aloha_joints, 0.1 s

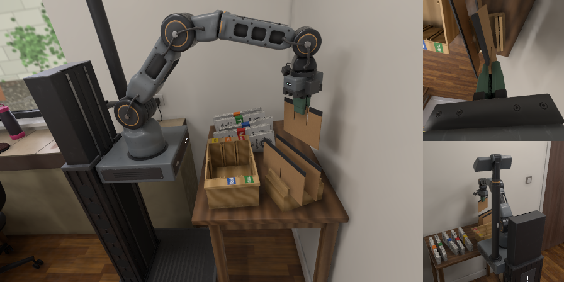R joints 6 37 69 0 74 56, 608 -61 316, 1 0 -100, 88 47 1, 2. Torso joints 569. Base. Camera 437 -743 606, -15 86 -49, 99 10 -12
[0.112, 0.643, 1.207, 0.005, 1.283, 0.970, 0.02, 0.569, 0.000, 0.000, 0.000]

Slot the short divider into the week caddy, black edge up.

[0.095, 0.462, 1.371, 0.014, 1.321, 0.723, 0.00, 0.569, 0.000, 0.000, 0.000]
